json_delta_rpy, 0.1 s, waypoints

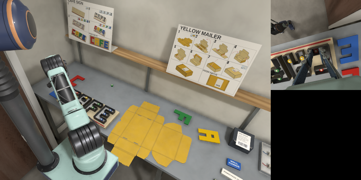R 342 548 840, 0 -1 -100, 0 100 -1, 27. Base. Camera -203 -332 1760, 66 36 -66, 52 -85 5

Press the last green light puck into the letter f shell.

{"arm": {"position": {"x": 36.8, "y": -16.0, "z": 18.6}, "rotation": {"roll": 0.2, "pitch": -0.1, "yaw": -0.1}, "grip": 0.24}, "base": {"forward": -0.2, "left": 0.5, "turn_left": 0.0}}
